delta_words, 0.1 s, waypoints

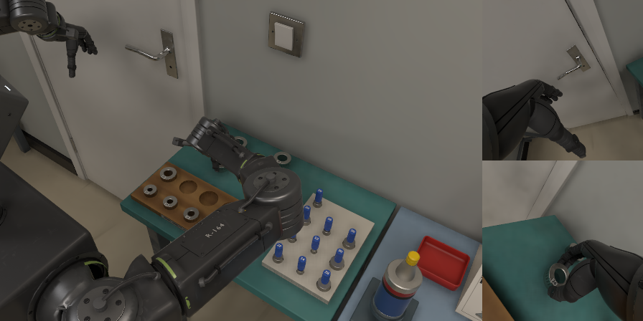R -57 825 789, 0 100 0, 34 0 94, 38, tips 13 14 104, 20 64 106, 6 65 105, -8 34 52, -17 33 48. L -374 580 880, 0 100 -1, -25 -1 -97, 81, tips 13 10 103, 18 -89 104, 3 -90 105, -11 -90 102, -24 -88 86. Base. Camera 846, 0 72 69, 100 0 0

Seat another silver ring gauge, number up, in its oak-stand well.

R left 12 up 19 near 13 tipaway 0 close 15t501515497i499491499m500493498r500500499l501500499 L right 0 tipaway 1 B500500500
